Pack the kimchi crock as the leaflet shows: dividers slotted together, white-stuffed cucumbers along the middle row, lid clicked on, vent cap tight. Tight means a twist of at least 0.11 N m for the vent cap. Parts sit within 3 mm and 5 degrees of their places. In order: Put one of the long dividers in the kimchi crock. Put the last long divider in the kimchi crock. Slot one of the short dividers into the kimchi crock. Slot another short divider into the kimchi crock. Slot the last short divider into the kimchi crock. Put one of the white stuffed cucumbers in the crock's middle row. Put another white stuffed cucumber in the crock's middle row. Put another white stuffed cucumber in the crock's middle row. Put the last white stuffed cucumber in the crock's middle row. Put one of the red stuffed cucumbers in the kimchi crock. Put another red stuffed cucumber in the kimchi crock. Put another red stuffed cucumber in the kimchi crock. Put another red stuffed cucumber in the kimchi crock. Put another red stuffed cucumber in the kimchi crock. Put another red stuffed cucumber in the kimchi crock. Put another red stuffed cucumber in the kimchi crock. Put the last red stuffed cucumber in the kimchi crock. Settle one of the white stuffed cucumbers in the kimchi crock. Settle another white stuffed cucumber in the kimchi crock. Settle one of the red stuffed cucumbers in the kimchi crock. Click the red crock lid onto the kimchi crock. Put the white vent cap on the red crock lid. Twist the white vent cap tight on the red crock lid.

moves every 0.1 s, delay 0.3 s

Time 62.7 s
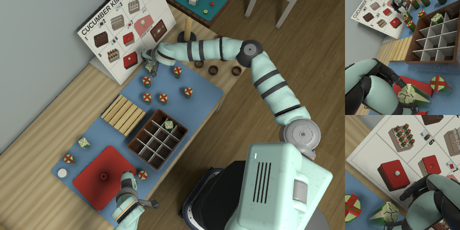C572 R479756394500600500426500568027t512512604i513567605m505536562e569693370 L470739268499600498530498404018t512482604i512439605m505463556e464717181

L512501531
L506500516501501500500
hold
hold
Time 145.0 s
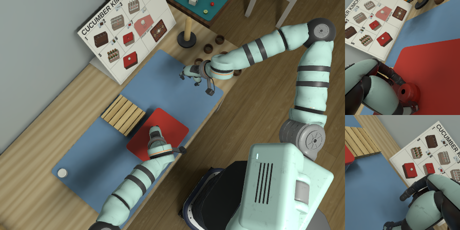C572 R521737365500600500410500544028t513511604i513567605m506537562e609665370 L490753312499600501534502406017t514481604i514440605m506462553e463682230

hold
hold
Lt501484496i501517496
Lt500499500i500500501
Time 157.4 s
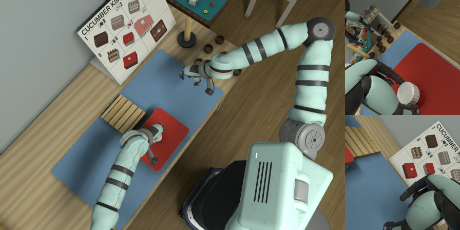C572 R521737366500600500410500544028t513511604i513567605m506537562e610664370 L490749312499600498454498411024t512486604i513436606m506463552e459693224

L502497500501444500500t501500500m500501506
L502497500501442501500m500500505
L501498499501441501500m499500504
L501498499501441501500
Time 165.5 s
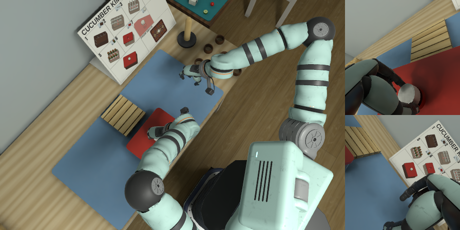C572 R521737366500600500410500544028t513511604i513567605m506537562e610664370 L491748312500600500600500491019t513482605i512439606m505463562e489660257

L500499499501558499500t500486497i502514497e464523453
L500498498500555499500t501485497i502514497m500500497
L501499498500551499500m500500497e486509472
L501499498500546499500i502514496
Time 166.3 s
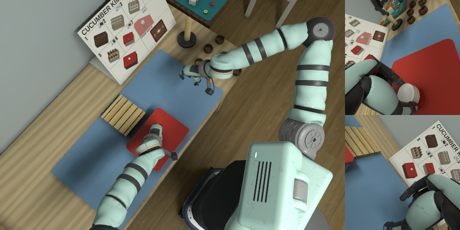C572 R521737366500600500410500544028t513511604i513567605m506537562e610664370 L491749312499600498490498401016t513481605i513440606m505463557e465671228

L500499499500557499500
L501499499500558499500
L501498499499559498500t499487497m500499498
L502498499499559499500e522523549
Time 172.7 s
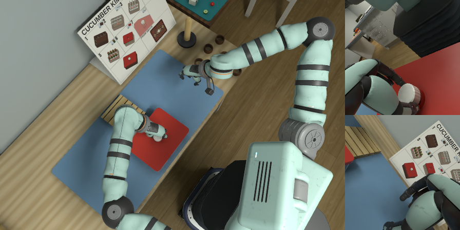C572 R521737366500600500410500544028t513511604i513567605m506537562e610664370 L491749312500600500400500502019t513482605i513440605m506462553e467703245

L500499498501442500500t502501500e489479465
L500498499501442500500
L501498499501445500500t500501500m500501504
L502498499501448500500t499501500m500502506
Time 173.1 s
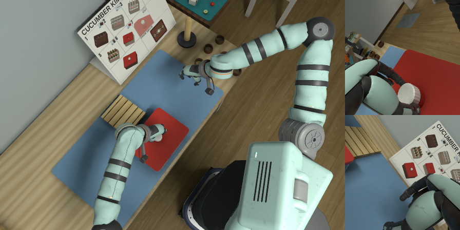C572 R521737366500600500410500544028t513511604i513567605m506537562e610664370 L491749312499600499428498431022t514484605i513437605m506462553e461702229

L501498499501448500500m500501507
L500498499501446501500m500500505
L499498500501443501500i499500500m500500504
L500498500500442501500
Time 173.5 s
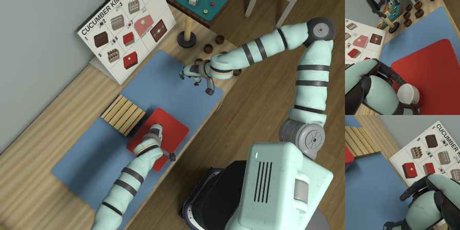C572 R521737366500600500410500544028t513511604i513567605m506537562e610664370 L491749312500600498492498400023t514485605i513436605m506463556e460688224

L500498500499442502500
L500498499499441502500
L500497499499444502500
Re497500500 L501498498498448502500e553462544
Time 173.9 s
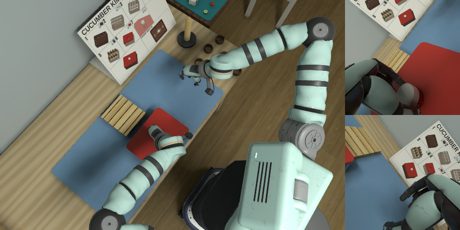C572 R521737366500600500410500544028t513511604i513567605m506537562e610664370 L491749312502600500569498428023t513485605i513436605m506464561e465682237

L500498498498457502500e566454539
L499495499500475502500
Le517492508
hold
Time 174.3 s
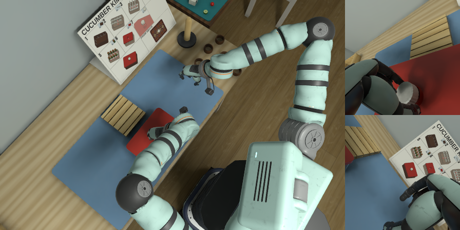C572 R521737366500600500410500544028t513511604i513567605m506537562e609664370 L491750312502600500599498511023t513485605i512436605m506464562e483668257

hold
L500498499500508501500t499496500i500504500
L500498499500517501500t499495500i500506500
L500498499500529500500
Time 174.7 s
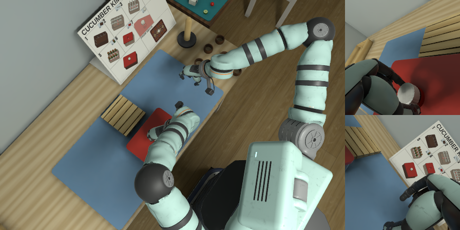C572 R521737366500600500410500544028t513511604i513567605m506537562e609664370 L491749312501600500597499525023t513485605i512436605m506464562e494660262

L500498499500541500500t500498500i500501500
L500499498500550500500t500495499i501506499
L500499498500556499500t501490498i502511498m500500498
L500499499500558499500t500486496i502515496m500500497
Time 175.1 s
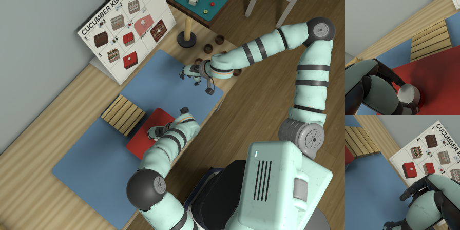C572 R521737366500600500410500544028t513511604i513567605m506537562e610664370 L491749313500600500600500491019t513483605i512439606m506464562e490660258

L500499499500557499500t500487497
L500499498501554499500t500486496i502515496m500500497
L500499498501551499500m500500497e486507471
L500499498500547499500
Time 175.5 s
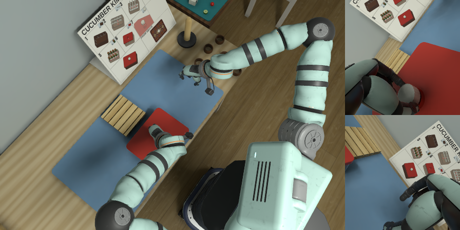C572 R521737366500600500410500544028t513511604i513567605m506537562e610664370 L491749312500600499560499420017t513482604i512440605m506464560e472667241

L500498499500541499500e495507492
L500498500501537499500t501487497m500500497e486534489
L500499500501542499500e483558492
L499499499500551499500
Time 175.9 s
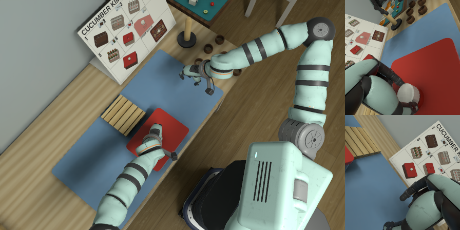C572 R521737366500600500410500544028t513511604i513567605m506537562e610664369 L491749312499600498490498401016t513481604i512440605m506464557e466671229

L500499499499557498500
L501499499499559498500t499486497m500499499
L501498499500559498500
L501498499500559499500e522523548
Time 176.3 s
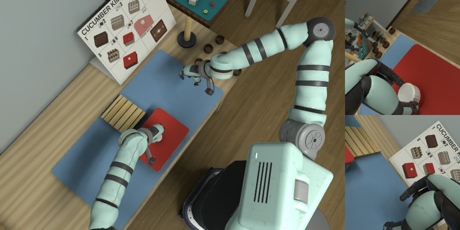C572 R521737366500600500410500544028t513511604i513567605m506537562e610664369 L491749312498600499429498430016t514481604i512440605m506464554e460689227

L501498499500545500500
L501499499499522500500e513508522
L501498499499506500500
hold
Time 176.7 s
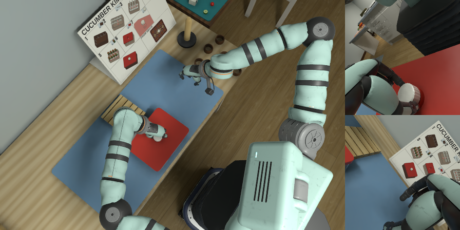C572 R521737366500600500410500544028t513511604i513567605m506537562e610664369 L491750312500600501400500509017t514481604i512440605m506463553e466701243

hold
L501498499500492500500t499493499i501508499
L501498499500483500500t500501500i500501500
L501498499500471500500i500499500
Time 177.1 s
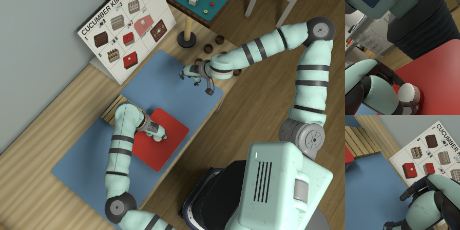C572 R521737366500600500410500544028t513511604i513567605m506537562e610664369 L491749312500600500402500520017t514481604i512440605m506463553e469703248

L501499499500459500500t501501500i500498500
L500499498500449500500t501501500i500497500
L500498498501444501500t501502500i500497500e485488460
L501498498501442501500
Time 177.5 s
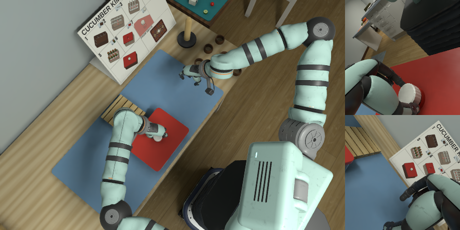C572 R521737366500600500410500544028t513511604i513567605m506537562e610664369 L491749313500600499401499486020t513483605i513439605m506463553e466704242

L501498498501442500500t500502500m500501503
L501498499502445499500t499501500m500500505
L501498499502448499500m500500505
L501498499501448500500m500500505
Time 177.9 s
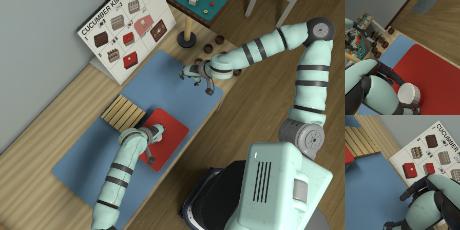C572 R521737366500600500410500544028t513511604i513567605m506537562e610664370 L491750312498600498445497416023t514485605i513436605m506463553e460698226

L501498500501446501500m500500504
L500498500501443501500m500500504
L500498500500442501500
L501498500500442502500
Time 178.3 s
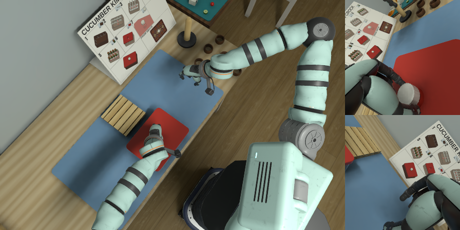C572 R521737366500600500410500544028t513511604i513567605m506537562e610664369 L491750312501600499522499402023t513486605i513436605m506463559e460688225

L501498499499441502500e537469551
L500498499499443502500
Re497500500 L501498498498448502500e553463544
L500498498499457502500e565455538
